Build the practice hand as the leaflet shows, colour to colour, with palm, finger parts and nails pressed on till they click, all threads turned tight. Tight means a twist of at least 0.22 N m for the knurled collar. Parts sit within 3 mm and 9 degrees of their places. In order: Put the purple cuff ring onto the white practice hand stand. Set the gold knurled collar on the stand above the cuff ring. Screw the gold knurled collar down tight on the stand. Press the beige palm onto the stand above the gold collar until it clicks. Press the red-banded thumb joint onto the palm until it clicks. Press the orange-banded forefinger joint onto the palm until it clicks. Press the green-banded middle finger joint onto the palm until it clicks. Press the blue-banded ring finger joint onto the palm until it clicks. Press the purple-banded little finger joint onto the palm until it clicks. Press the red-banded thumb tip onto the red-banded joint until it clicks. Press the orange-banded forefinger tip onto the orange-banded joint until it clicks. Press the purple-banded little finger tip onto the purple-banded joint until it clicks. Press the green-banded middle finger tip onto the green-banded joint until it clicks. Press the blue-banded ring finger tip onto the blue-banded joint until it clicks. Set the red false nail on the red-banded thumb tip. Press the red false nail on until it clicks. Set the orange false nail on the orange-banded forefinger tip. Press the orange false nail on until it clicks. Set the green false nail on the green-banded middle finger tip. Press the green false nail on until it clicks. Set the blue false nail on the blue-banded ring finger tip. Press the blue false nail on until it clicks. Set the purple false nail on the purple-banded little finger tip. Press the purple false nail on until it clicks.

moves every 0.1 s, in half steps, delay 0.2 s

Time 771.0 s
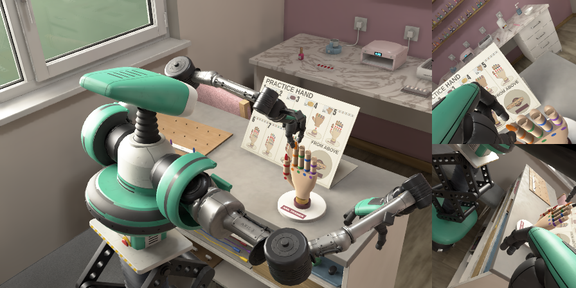C532 R582716475500600500430500571065t515507624i524587626m507587625r490541566l479539560e527686433 L550698564508600505429509431008t515470624i515437626m507457572r490459561l479461555e464653603

L494486495503500498500r500500502
L491474487508500494500l501500502
L487474482511500492500r500499502
L486482483511498492500
L488494487511498495500l500500501
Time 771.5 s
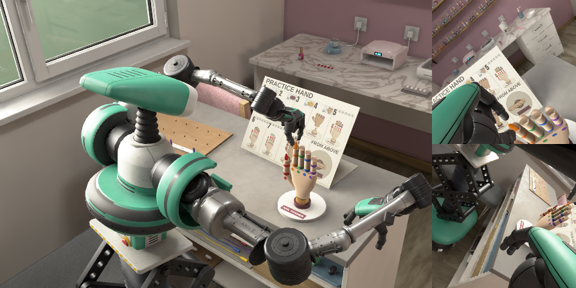C532 R582716475500600500430500571065t515507624i524587626m507587625r490541566l479539560e527686433 L549694562512599509429515431007t515469625i515437626m507457574r490460565l479461559e463651602

L490500490509500496500e499488488
L494502495505500496500e495490496
hold
hold
hold
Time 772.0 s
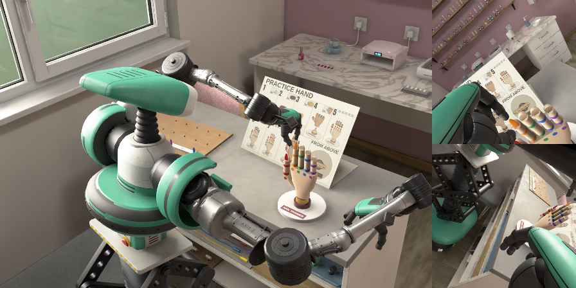C532 R582716475500600500430500571065t515507624i524587626m507587625r490541566l479539560e527686433 L546694560516598515430522432007t515469625i515437626m507457574r490460566l479461559e463648600

L502502499
L502506499
L499510498
L500512500
L500514500
L500514500
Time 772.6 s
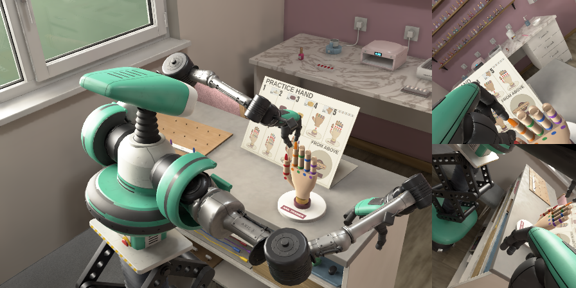C532 R582716475500600500430500571065t515507624i524587626m507587625r490541566l479539560e527686433 L547695560516598515430522432007t515469625i515437626m507457574r490460566l479461559e463649600

L497516500
L497520500i500500499e507518507
L500520500e506516505
hold
L502516503
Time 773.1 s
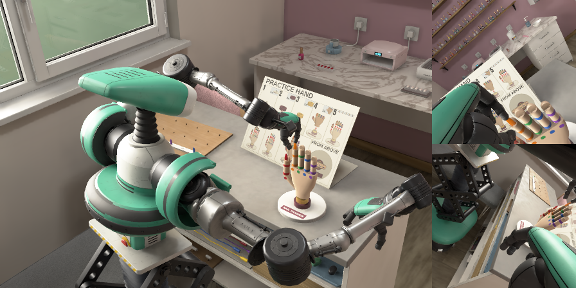C532 R582716475500600500430500571065t515507624i524587626m507587625r490541566l479539560e527686433 L546697560517597516431523432007t515469625i515437625m507457574r490460566l479461559e464651600

hold
hold
hold
L501518502i499500502
L501522502
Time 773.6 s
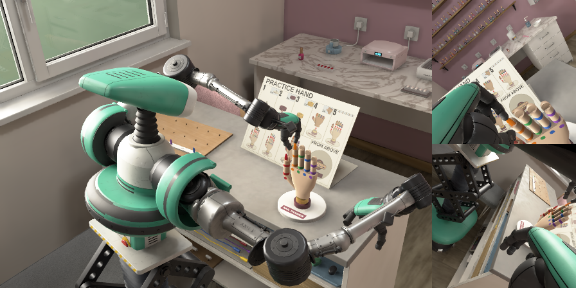C532 R582716475500600500430500571065t515507624i524587626m507587625r490541566l479539560e527687433 L547697560517597516431523432007t515469625i516438624m507457574r490460566l479461559e464651600

hold
hold
hold
L501498504
L495478511
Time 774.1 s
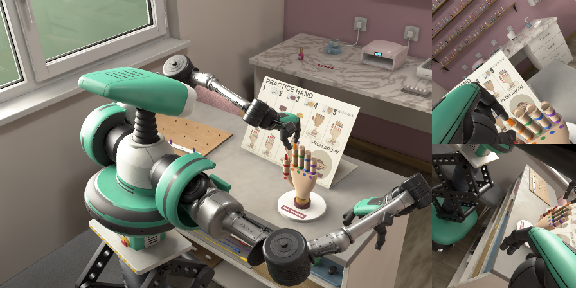C532 R581716475500600500430500571065t515507624i524587626m507587625r490541566l479539560e527687433 L546696560518597516431524432007t515469625i515437626m507457574r490460566l479461559e464651600

L474472539
L446480566497498502500i500500499
L428498584495498504500e436496583
L424512589496496505500e426498583
L424518589496496505500
